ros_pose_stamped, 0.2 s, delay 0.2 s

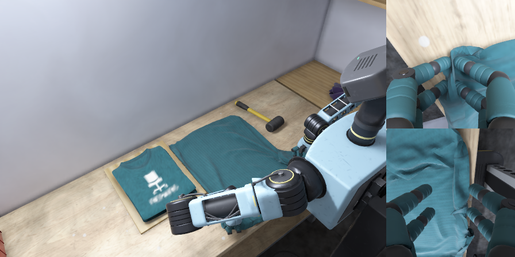R 274 -185 1020, 0 -1 -100, -100 0 0, 46, tips 19 -31 131, 19 31 131, -19 31 131, -19 -31 131. L 264 226 898, 0 1 -100, 91 -41 0, 1, tips 19 10 128, 19 -7 127, -19 -8 128, -19 8 127. Base. Camera -153 632 2049, 61 -37 -71, -56 -83 -5
right_pose: {position: {x: 0.2738, y: -0.1846, z: 1.0204}, orientation: {x: 0.707, y: -0.708, z: 0.005, w: 0.002}}
right_gripper: {position: 0.0460}
right_thumb: {thumb_x: 0.0187, thumb_y: -0.0313, thumb_z: 0.1309}
right_index: {index_x: 0.0186, index_y: 0.0309, index_z: 0.1313}
right_middle: {middle_x: -0.0186, middle_y: 0.0311, middle_z: 0.1311}
right_ring: {ring_x: -0.0186, ring_y: -0.0308, ring_z: 0.1314}
left_pose: {position: {x: 0.2643, y: 0.2264, z: 0.8979}, orientation: {x: -0.839, y: -0.545, z: -0.001, w: 0.003}}
left_gripper: {position: 0.0005}
left_thumb: {thumb_x: 0.0186, thumb_y: 0.0102, thumb_z: 0.1284}
left_index: {index_x: 0.0186, index_y: -0.0066, index_z: 0.1274}
left_middle: {middle_x: -0.0186, middle_y: -0.0081, middle_z: 0.1276}
left_ring: {ring_x: -0.0186, ring_y: 0.0082, ring_z: 0.1274}
base: {forward: 0.0000, left: 0.0000, turn_left: 0.000}

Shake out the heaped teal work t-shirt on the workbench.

right_pose: {position: {x: 0.2737, y: -0.1845, z: 1.0205}, orientation: {x: 0.707, y: -0.708, z: 0.005, w: 0.002}}
right_gripper: {position: 0.0466}
right_thumb: {thumb_x: 0.0187, thumb_y: -0.0315, thumb_z: 0.1309}
right_index: {index_x: 0.0186, index_y: 0.0316, index_z: 0.1312}
right_middle: {middle_x: -0.0186, middle_y: 0.0316, middle_z: 0.1310}
right_ring: {ring_x: -0.0186, ring_y: -0.0315, ring_z: 0.1312}
left_pose: {position: {x: 0.2639, y: 0.2267, z: 0.9054}, orientation: {x: -0.839, y: -0.545, z: -0.001, w: 0.003}}
left_gripper: {position: 0.0000}
left_thumb: {thumb_x: 0.0186, thumb_y: -0.0083, thumb_z: 0.1186}
left_index: {index_x: 0.0186, index_y: 0.0195, index_z: 0.1115}
left_middle: {middle_x: -0.0186, middle_y: 0.0192, middle_z: 0.1112}
left_ring: {ring_x: -0.0186, ring_y: -0.0194, ring_z: 0.1112}
base: {forward: 0.0001, left: 0.0000, turn_left: 0.000}
